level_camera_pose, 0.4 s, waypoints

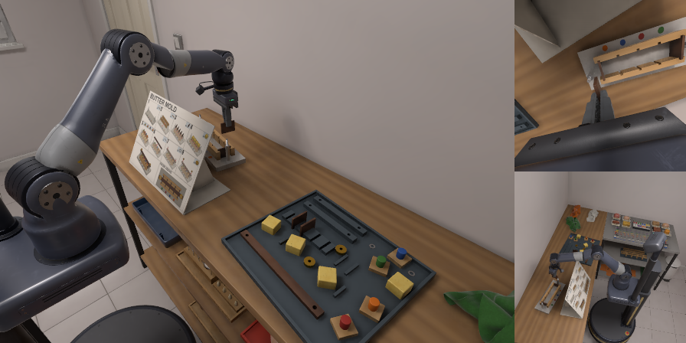R -113 478 1016, 4 100 1, -52 1 85, 5. Base. Camera 649, 0 57 82, 100 0 0
R472619504504600501448501585005 B500500500

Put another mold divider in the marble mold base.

R462632518503600502448500586000
